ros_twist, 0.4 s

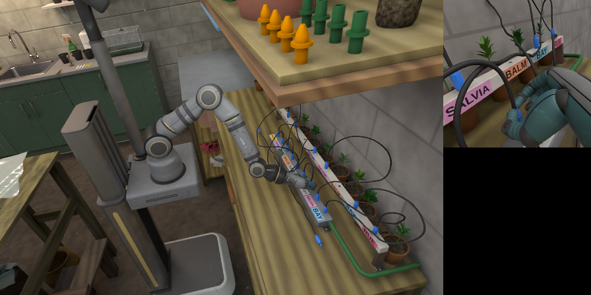R 600 -192 62, 83 20 -52, 29 -95 10, 0, tips 15 29 90, 16 44 91, 6 37 60. Base. Camera 238 -866 814, 5 80 -60, 98 -16 -13

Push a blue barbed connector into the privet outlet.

twist: {linear: {x: 0.000, y: 0.008, z: -0.031}, angular: {x: 0.00, y: 0.00, z: 0.00}}
gripper: {position: 0.000}
thumb: {thumb_x: 0.001, thumb_y: 0.003, thumb_z: -0.003}
index: {index_x: 0.000, index_y: 0.000, index_z: 0.000}
middle: {middle_x: 0.000, middle_y: 0.000, middle_z: -0.008}
cmd_vel: {linear: {x: 0.000, y: 0.000}, angular: {z: 0.000}}
